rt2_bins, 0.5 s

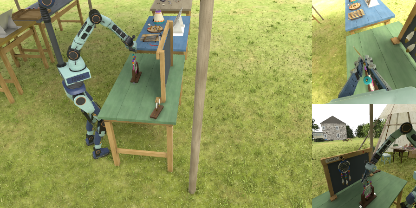R 621 49 283, 46 54 -71, 76 -65 0, 10. Base. Camera -334 -1994 1360, 39 68 -62, 85 -52 -5

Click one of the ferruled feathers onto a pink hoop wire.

0 124 127 114 128 128 128 255 128 128 128
